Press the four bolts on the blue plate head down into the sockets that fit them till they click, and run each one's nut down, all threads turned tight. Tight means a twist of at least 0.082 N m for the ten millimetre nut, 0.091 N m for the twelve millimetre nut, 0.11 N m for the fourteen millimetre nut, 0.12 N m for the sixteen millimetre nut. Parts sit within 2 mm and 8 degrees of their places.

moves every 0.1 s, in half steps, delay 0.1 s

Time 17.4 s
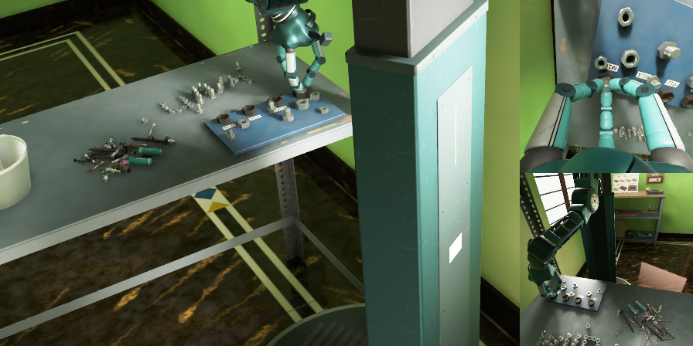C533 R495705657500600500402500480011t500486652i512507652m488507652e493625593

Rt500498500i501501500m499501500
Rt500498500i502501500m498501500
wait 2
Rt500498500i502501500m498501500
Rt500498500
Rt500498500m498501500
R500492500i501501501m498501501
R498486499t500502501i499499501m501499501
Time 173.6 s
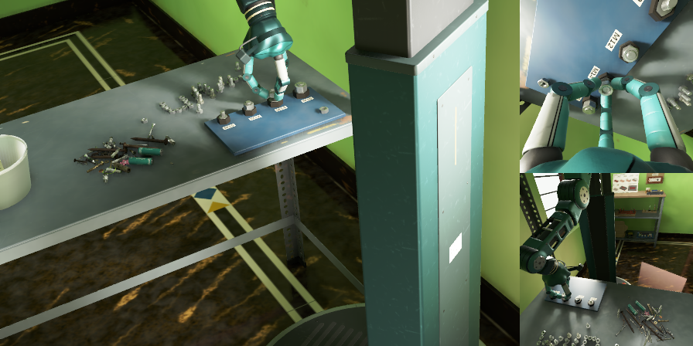C533 R481705650500600500472500596018t500482652i515509652m485508652e489617610

R500500500500616500500
R500498500499616502500
R500500500499616502500
R500500500500616500500
R500498500500616500500
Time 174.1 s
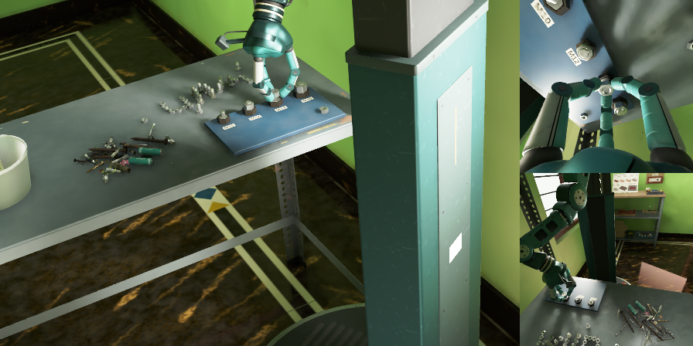C533 R481706650501600499569500573018t500482652i515509652m486508652e497621603

R498500499502616501500
R498500499502616501500
R500498500502614501500i491495495
R500500500500610500500t500504498i495497498m506496497
R500500500500604500500t500499500i499500500m500500501
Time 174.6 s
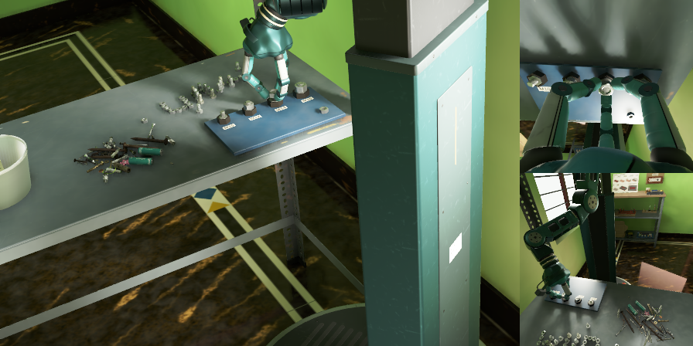C533 R481706650500600499598500479018t500482652i515509652m485508652e499628584

R498498501502576501500i501500500m499501500
R498498501502536501500t500498500i501501500m499501500
Rt500498500i502501499m499501499
R500502500t500496500i503502499m498501499
Rt500496500i504503500m495503499
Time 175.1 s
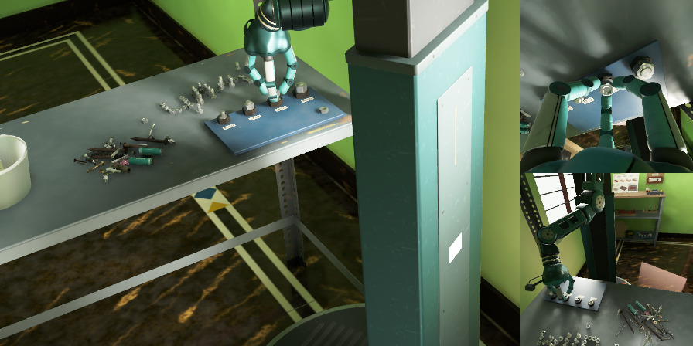C533 R481705650500600500585500447025t500479652i518510651m482510653e499629578

Rm495503499
Rt500498500m496502500
R501502496m499501501
hold
Rm501500500
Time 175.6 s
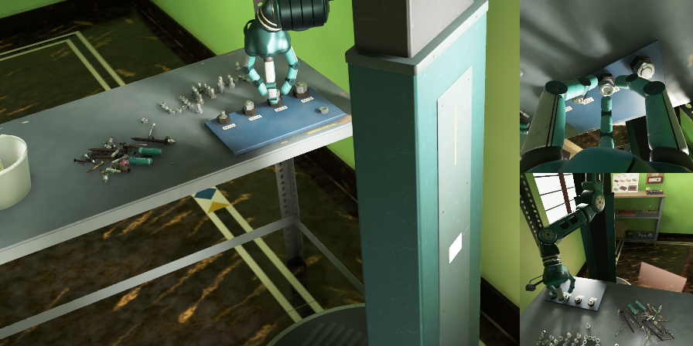C533 R481706650500600500585500448033t500476652i521512652m478513653e499629578

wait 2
R500500500500460500500
R500500500500420500500
R501498502500396500500
R501500502500388500500
R499500502500384500500
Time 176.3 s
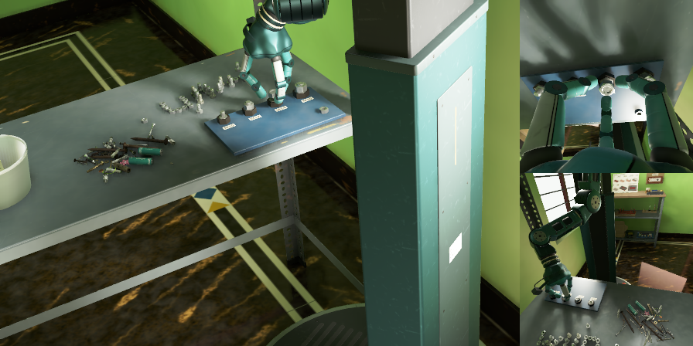C533 R481706650500600500600500501033t500476652i521512652m479512652e499627589

R498498501498382499500
R500498500498384499500
R500498500498384501500
R500500500498384501500
R498498501500384500500
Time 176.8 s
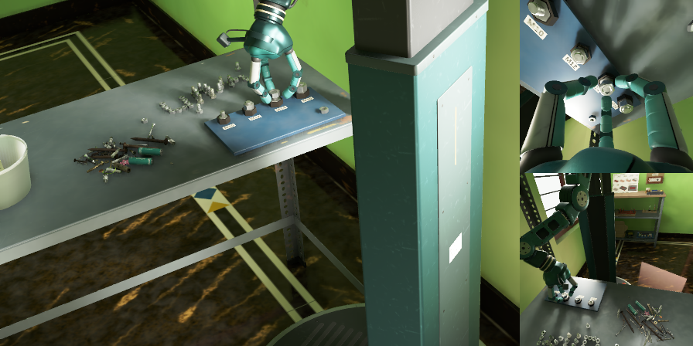C533 R481706650500600500549500587033t500476652i521512652m478512652e495619607

R498498501500384500500
R498498499500384500500
R498500499500384500500
R498500499500384500500
R500500500500384500500
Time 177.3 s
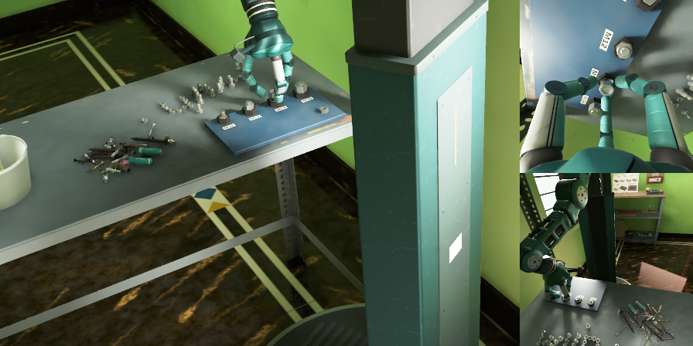C533 R481705650500600500449500586033t500476652i521512652m478512652e487618608

R500500500500384500500
R500500500500384500500
R501500498501384498500
R501500498501384498500
R501500498500386500500t500502500i499499500m502499500
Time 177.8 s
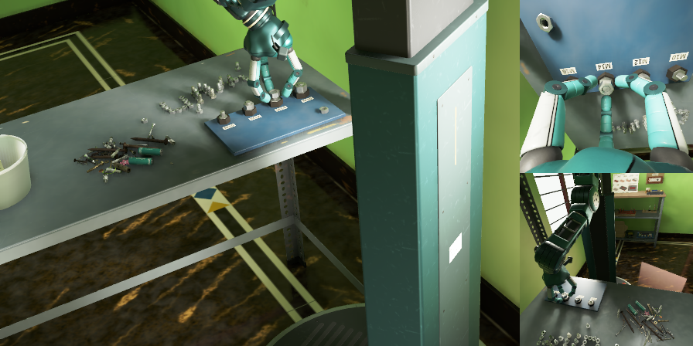C533 R481705650500600499400500499033t500476652i521512652m478512652e488625592

R501500498500392500500t500507500i494496500m504498500
R501500498502408501500t500509500i492495500
R500500500502468501500t500504500i497498500m504498500
R500500500500536500500t500504500i496498500m504498500
R498502499500584500500t500499500i501500500m504498500
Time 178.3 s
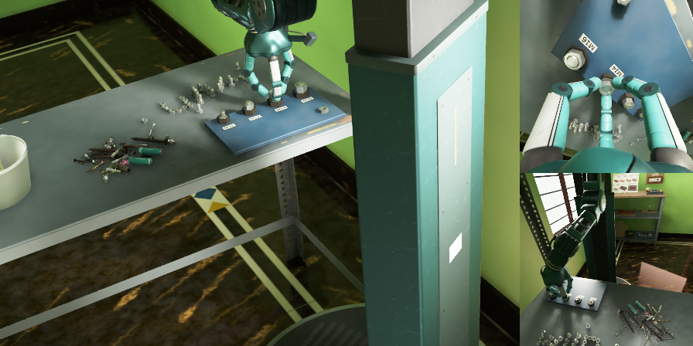C533 R481705650500600500420500440021t500482652i516509652m482510652e492628583

R498502499500606500500t500501500i499499500m501500500
R500502500500616500500t500505498i494497497m505497497
R500500500498618499500t500510496i489494494m508495495
R500498500498616499500t500511495i487492493m511494494
R500498500500616500500i488493494
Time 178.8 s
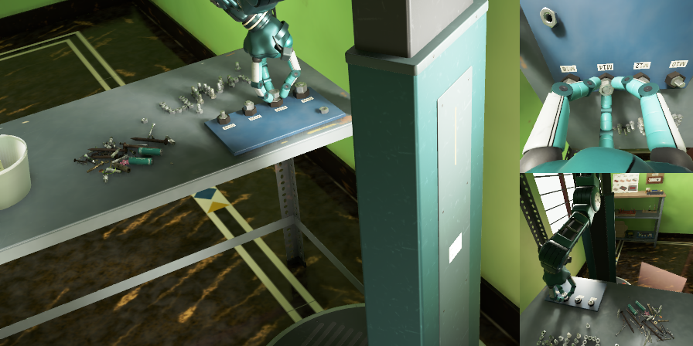C533 R481706650500600500405500532019t500482653i515509652m484509652e486621601

R499498502500616500500i489493494
R501498502500616500500
R502498501500616500500
R502498501500616500500
R502498501500616500500
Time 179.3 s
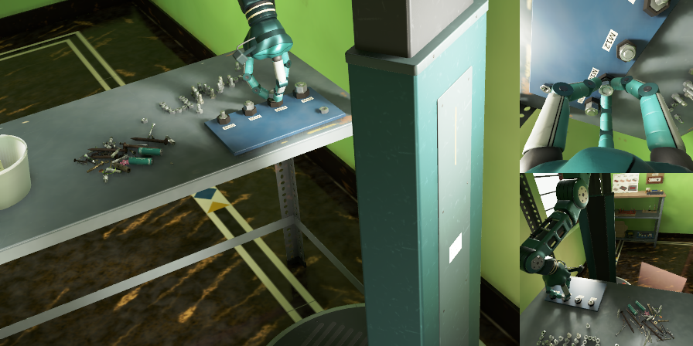C533 R481706650500600500479500598018t500483652i515509652m485509652e490617611

R502498501500616500500
R502498501500616500500
R502498501502616501500
R500498500502618501500
R500498500502618501500
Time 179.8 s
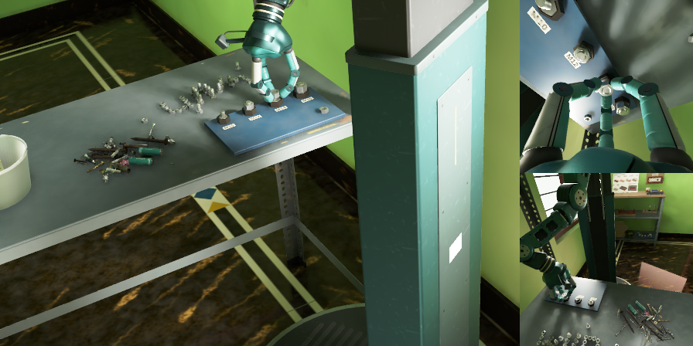C533 R481706650500600499574500567018t500483652i515508652m485509652e498623600

R502498501502616501500
R501498498502616499500i490493495
R501498498502616499500i490493495
R501500498502616499500i490493494
R501500498502612499500i489492494
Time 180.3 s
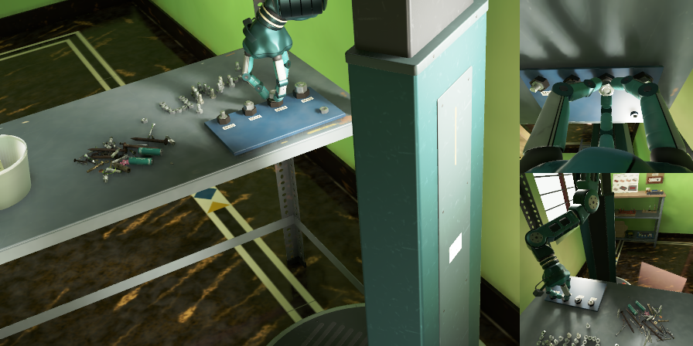C533 R481706650500600498595500470018t500483652i515509652m485509652e499628581

R501498498502606499500t500509496i490493495m508494496
R501498498503594497500t500504498i496497498m504497498
R501498498503580497500t500499500i501500500m499500500
R501498498502530499500
R500500500502470499500t500499500i501501500m498501500
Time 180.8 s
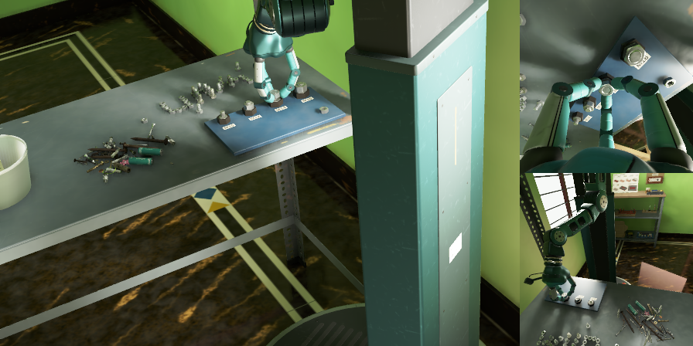C533 R481706650500600499543499410021t500481652i516509652m484509652e498630572

R502500501502428499500t500498500i501501500m498501500
R502500501502406501500t500496500i503502500m496502500
R499498502500394500500t500494500i505503500m496502500
R499498502500388500500t500496500
R499500502500386500500m498501501
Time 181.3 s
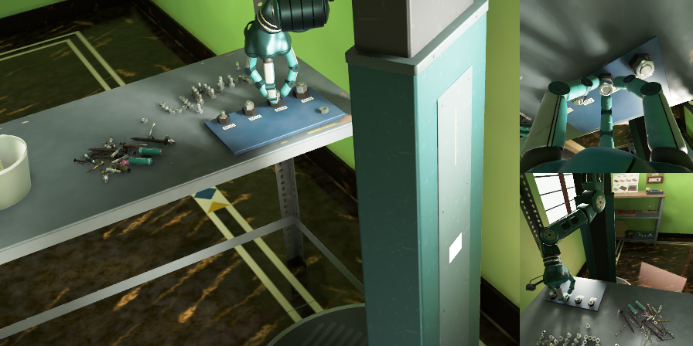C533 R481706650501600499592499461030t500476653i520511652m480511652e499628582

R501500502499384502500m498501501
R501500502499382502500
R500498500499384502500
R498500499498384499500
R500500500498384499500
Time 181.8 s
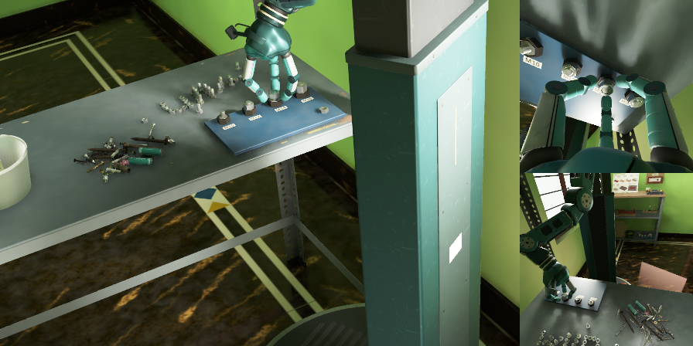C533 R481706650500600500580500560033t500475653i522513652m478512653e497622601

R500498500500384500500
R498498499500384500500
R498500499500384500500
R498500501500384500500
R498500499500384500500
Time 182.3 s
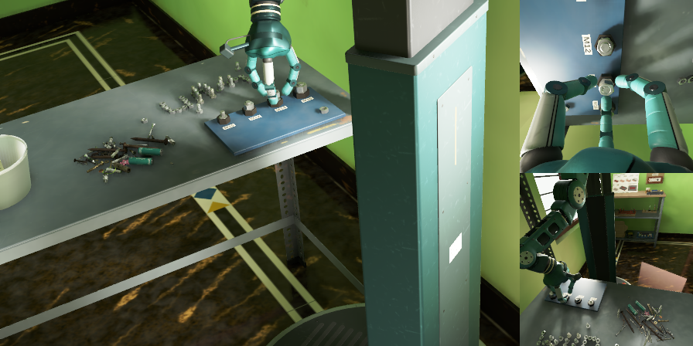C533 R481706650499600500488500599033t500475653i522513652m478512653e490617611

R498498499500384500500
R501500498501384498500
R500500500501386498500
R500500500500384500500
R500500500500384500500
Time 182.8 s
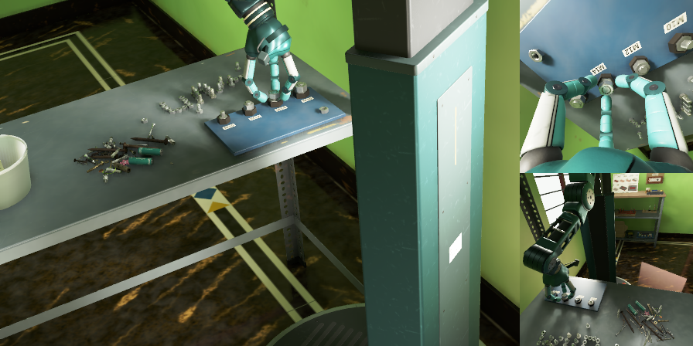C533 R481706650500600500409500540033t500475653i522513652m478512653e486622599

R501500498500384500500
R501500498500386500500
R501500496502386501500t500503500i498499500m503498500
R501500498502390501500t500505500i493496500m505497500
R501500498502400501500t500505500i494497500
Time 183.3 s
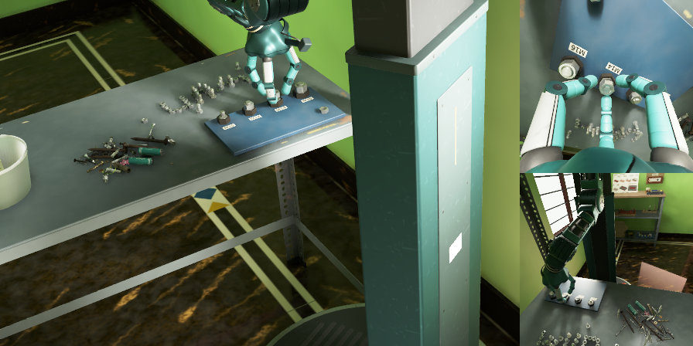C533 R481706650500600499419499442031t500476653i521512652m479512653e493628581

R500500500502438501500t500505500m505497500
R502500501502476501500t500505500i496498500m505497500
R499500502500496500500t500503499i496498499m505497498
Rt500506497i491495496m509495495
R500502500500508500500t500509495i487493493m513493492
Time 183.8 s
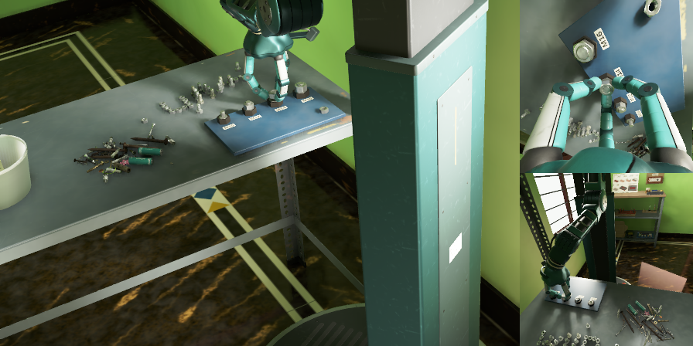C533 R481706650500600500446500416020t500482653i516509653m484509653e495629577

R500500500500540500500
R500500500500576500500t500505498i492495496m508496496
R500500500500600500500
R500500500500610500500i492495496
R500500500498616499500t500506497i490494495m510495495
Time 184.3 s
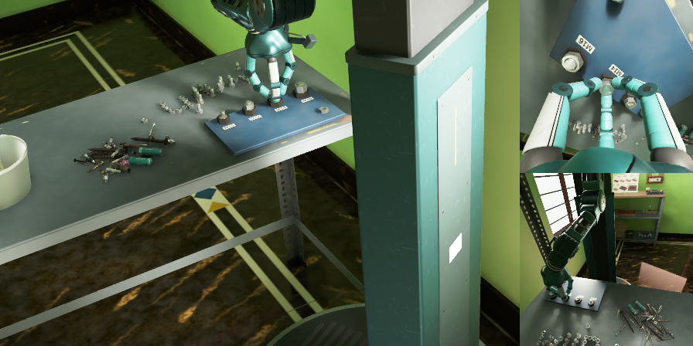C533 R481706650499600500410500457018t500483652i515509652m485509652e490627587

R500500500498616499500t500508496i489494494m511494494
R500500500498616499500
R500500500500616500500
R500500500500616500500
R500498500498616499500
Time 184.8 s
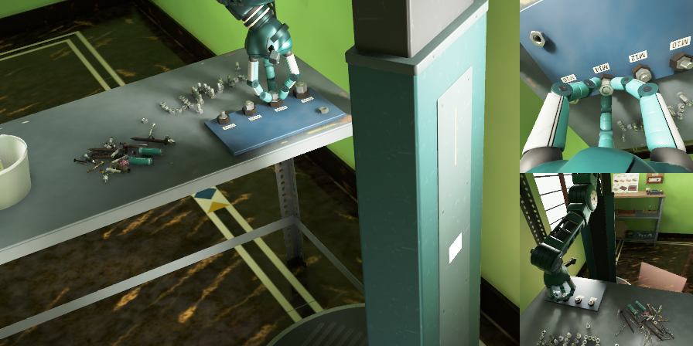C533 R481706650500600500417499556018t500483652i515508652m485509652e486619605

R500498500498616499500
R500500500498616499500
R500500500500616500500
R500498500500616500500
R500500500500616500500
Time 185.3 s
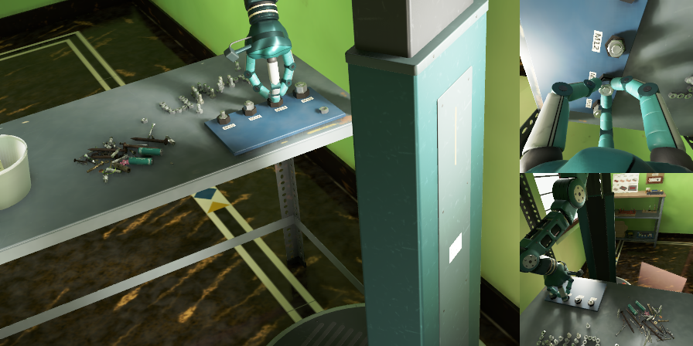C533 R481706650500600500507500600018t500483652i515509652m485509652e493617610

R502500501500616500500
R502500501500616500500
R500500500502616501500
R500500500502616501500
R500500500500616500500
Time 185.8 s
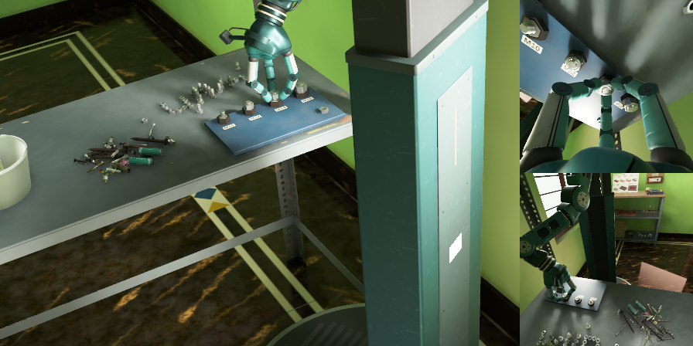C533 R481706650500600500590500544018t500483652i515508652m485509652e499625595

R500500500500616500500
R500500500501616498500
R501500498501616498500
R501500498501614498500t500506498i491495496m508495496
R501500498502604499500t500502499i497498499m503498499
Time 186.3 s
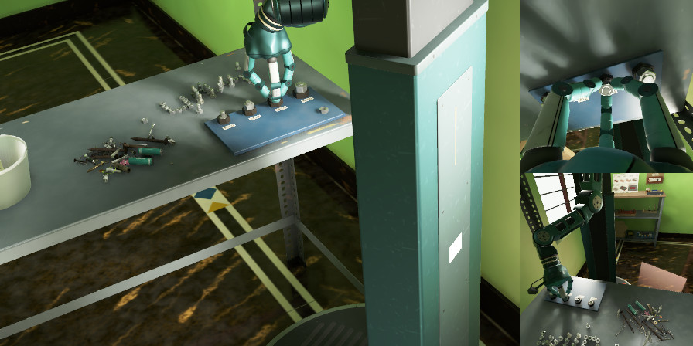C533 R481706650500600499583499444018t500483652i515509652m485509652e499629577

R501500498502588499500t500499500i501500500m499500500
R500500500502540501500t500499500i501501500m499501500
R500500500500478500500t500499500i502501500m498501500
R501500498498430499500t500498500i502501500m498501500
R500500500500404500500t500495500i504502500m496502500
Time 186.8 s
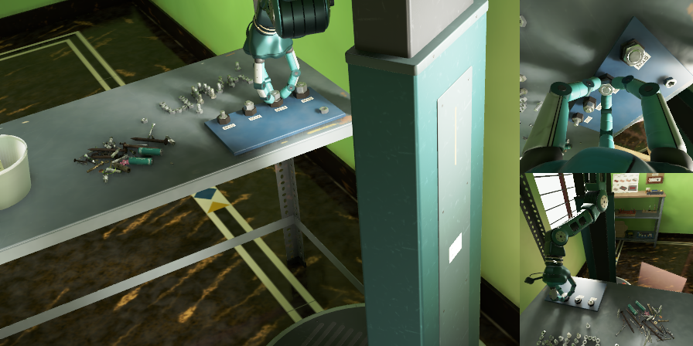C533 R481706650501600499561499421022t500481652i517510652m483510652e499629574

R499500502499394502500t500494500i504502500m496502500
R499500502499386502500t500496500i504502500
R499500502499384502500m498501500
R499500502499384502500
R501500502500384500500
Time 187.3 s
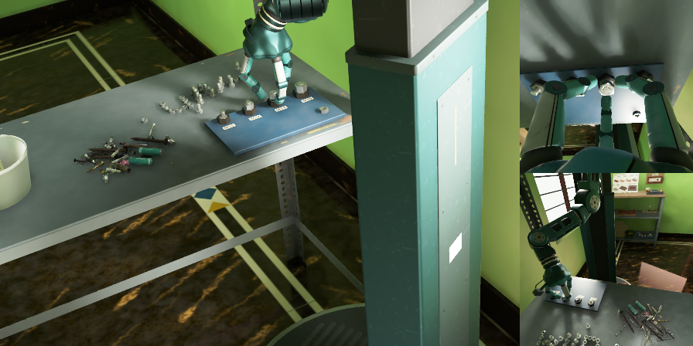C533 R481706650500600500600500506032t500475652i521512652m479512652e499626591

R500498500500384500500
R500498500498384499500
R498498499498384499500
R499500502498384499500
R500500500500384500500
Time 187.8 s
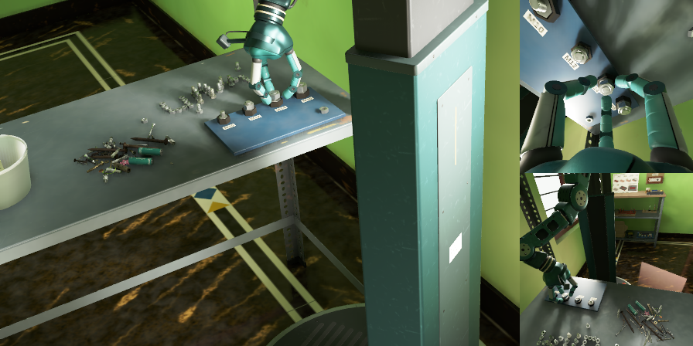C533 R481706650500600500544500590033t500475652i522512652m479512652e494618608

R498498499500384500500
R499500498498384499500
R498500501500384500500
R498500499500384500500
R501500498500384500500
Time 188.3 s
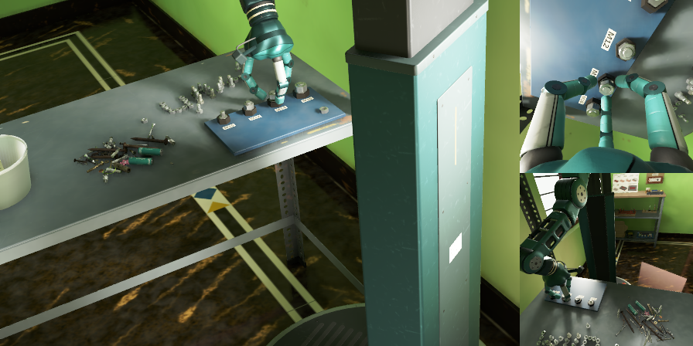C533 R481706650499600500445500584033t500475652i522512652m479512652e487618608

R500500500500384500500
R500500500500386500500
R501500498501386498500
R501500498501384498500
R501500498500384500500
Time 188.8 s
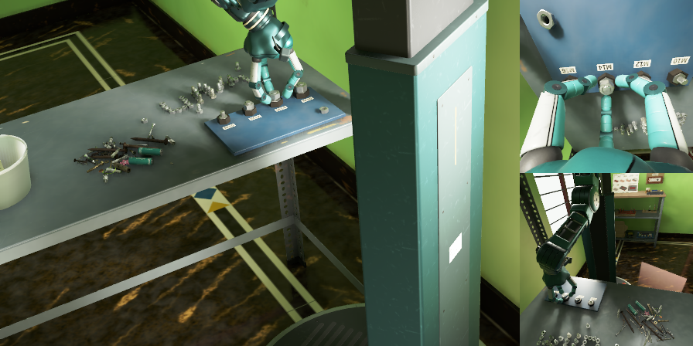C533 R481706650500600499400500495033t500475652i522512652m479512652e488625591

R501500498499384502500
R501500498501384502500
R501500498502394501500t500505500i496498500m504498500
R501500498502410501500t500510500
R500500500502458501500t500505500i496498500m504498500
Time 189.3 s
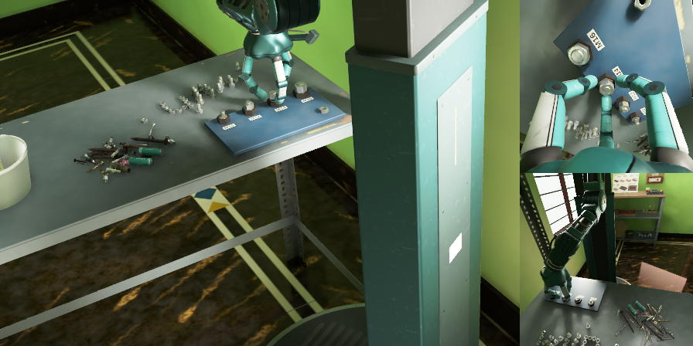C533 R481706650500600499451500413030t500477652i520512652m480511652e496629576

R500502500500528500500t500505500i496498500m504498500
R498502499500582500500t500499500i496498500m504498500
R499500502500608500500i496498500m504498500
R500500500500614500500t500504498i496498498m504498498
R500500500500616500500t500509496i492496495m508495495
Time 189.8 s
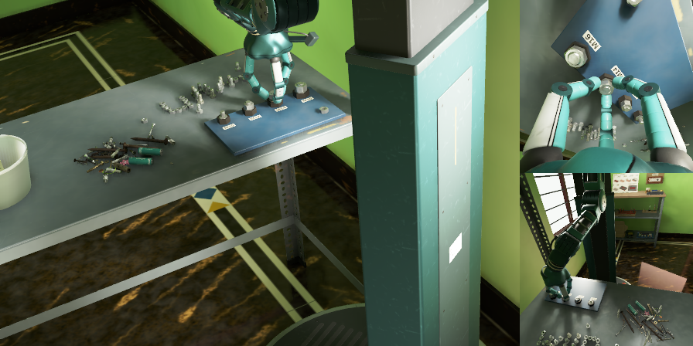C533 R481706650500600500417499444021t500480653i516509653m484509653e491627585

R500500500498616499500t500512495i489493493m511493493
R499500502498616499500i490494494
R499498502498616499500t500510496
R500498500500616500500
R500498500500616500500
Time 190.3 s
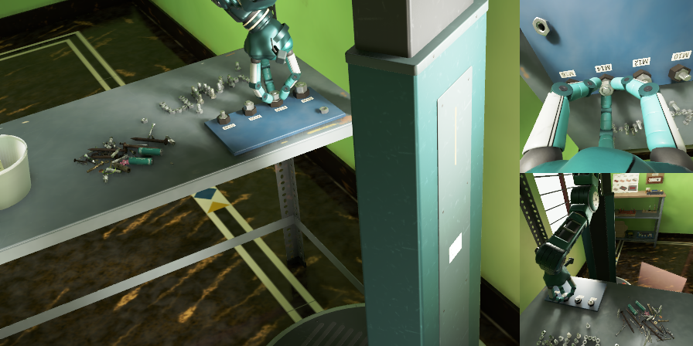C533 R481707650500600500410500543018t500483652i515509651m485509652e486620603

R500498500498616499500
R500498500498616499500
R502498501500616500500
R502498501500616500500
R502498501500616500500
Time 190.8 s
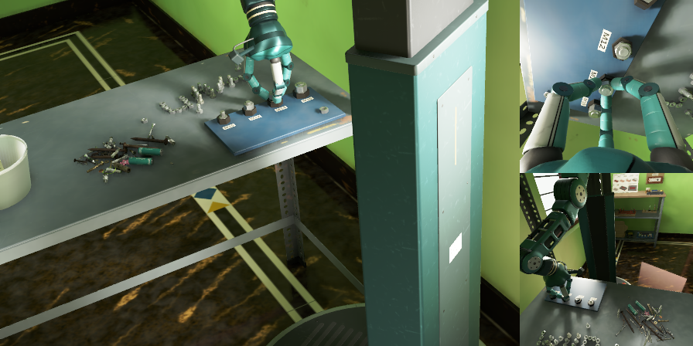C533 R481707650500600500492500600018t500483652i515509651m485509652e491616611

R502498501500618500500
R502500501502618501500
R502500501502616501500
R500498500502616501500
R500500500502616499500
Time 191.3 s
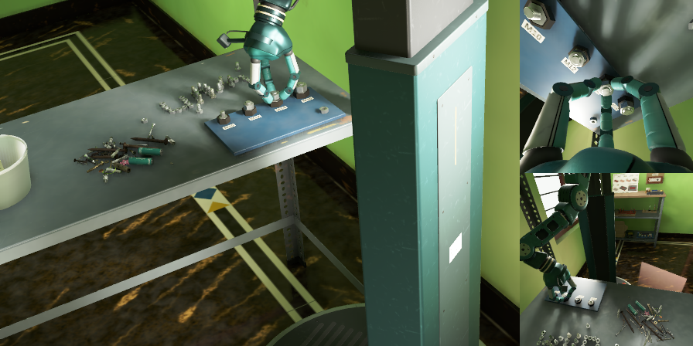C533 R481707650500600499582500557018t500483652i515509651m485509652e498623598

R500500500502616499500
R502498501502616499500m510493494
R501500498502616501500i491494496m511492494
R501500498502614499500t500505498i495497498m505496498
R501500498502606499500t500499500i500500501m499500500
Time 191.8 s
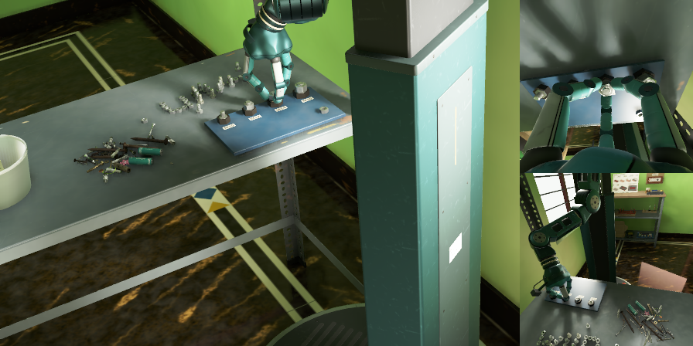C533 R481707650500600499591500459018t500483652i515509651m485509652e499629579

R501498498502580499500i501500500m499501500
R500498500502540499500t500498500i501501500m498501500
R500500500t500498500i502501499m498501500
Rt500497500i502501499m497502500
Rt500495500i505503500m496502500
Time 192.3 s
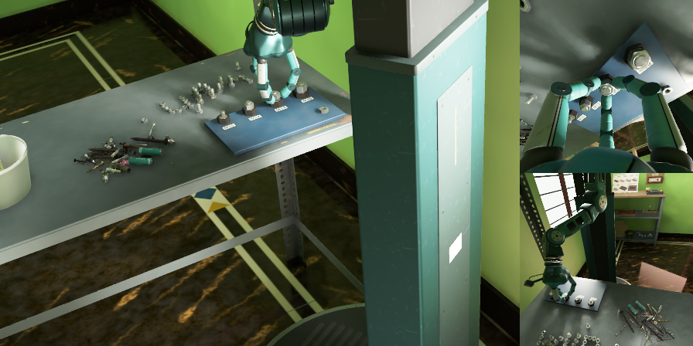C533 R481707650500600499563500422024t500480653i517510652m482510652e498629574

hold
Ri503502501
hold
R499498502
hold
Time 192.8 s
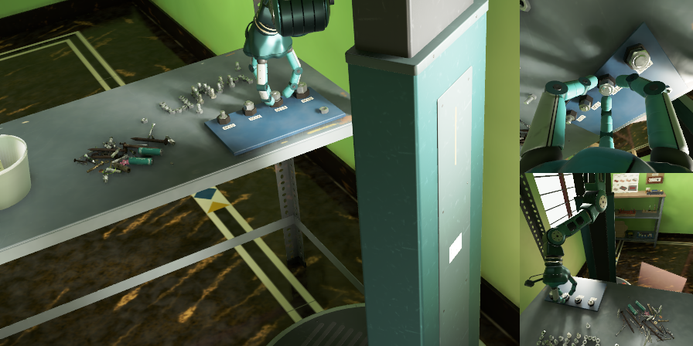C533 R481706650500600500563500422033t500475653i522513652m479512652e498629574

hold
hold
R500500500500470500500
R500500500500438500500
R502500501499410502500
